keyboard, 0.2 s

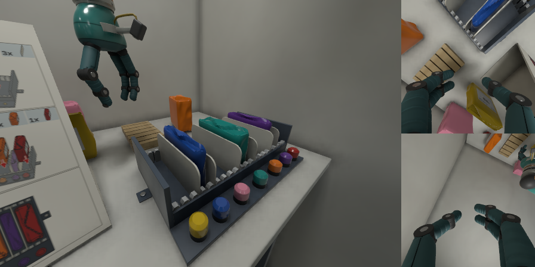R 94 -441 353, -52 50 69, -59 37 -72, 23, tips 0 -21 145, 12 19 146, -12 20 147. L -181 45 301, 0 100 2, -15 2 -99, 50, tips 0 34 145, 12 -34 147, -12 -33 147. Base. Head -5 24. Camera 204, 0 41 91, 100 0 0

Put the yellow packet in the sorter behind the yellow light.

L> a55 r3 s6 q18 l1
